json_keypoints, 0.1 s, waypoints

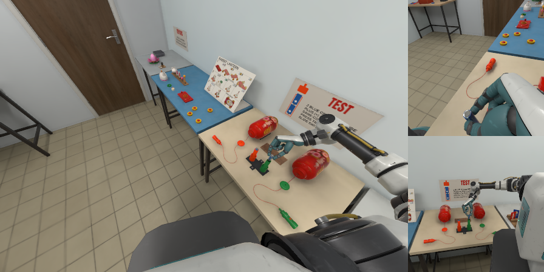R 346 -408 153, -32 59 -74, 87 49 0, 3, tips 15 34 125, 16 59 125, 7 44 66, -10 42 58, -21 41 53. Base. Camera 74 -23 691, 64 -14 -76, -21 -98 0
{"arm": {"points": [384.4, -478.6, 242.2, 335.7, -413.9, 153.0, 355.6, -402.8, 153.0], "thumb": [15.4, 33.7, 124.6], "index": [15.9, 58.5, 125.4], "middle": [6.9, 44.5, 66.1], "ring": [-9.6, 41.8, 58.3], "little": [-21.2, 40.9, 53.0]}, "base": [0.0, 0.0, 0.000]}

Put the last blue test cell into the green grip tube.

{"arm": {"points": [385.4, -479.4, 242.8, 337.9, -414.0, 153.6, 355.4, -404.3, 153.6], "thumb": [15.6, 39.0, 123.3], "index": [16.0, 53.7, 124.3], "middle": [6.9, 44.6, 66.6], "ring": [-9.7, 41.9, 58.3], "little": [-20.8, 40.9, 53.2]}, "base": [-0.1, -0.2, 0.001]}
